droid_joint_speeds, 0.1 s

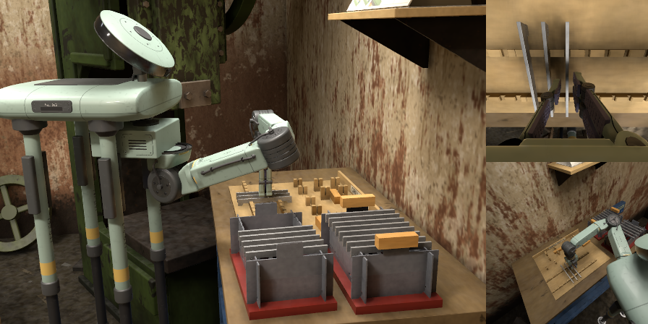R joints 16 109 -76 126 -67 90 94, 455 286 69, 0 0 -100, 32 -95 0, 21. Torso joints 610. Base. Camera 775 -1408 630, -22 94 -26, 98 22 -3

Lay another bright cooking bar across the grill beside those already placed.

[0.01, -0.06, -0.15, 0.09, -0.14, -0.11, 0.03, 0.82, 0.000, 0.000, 0.000, 0.00]
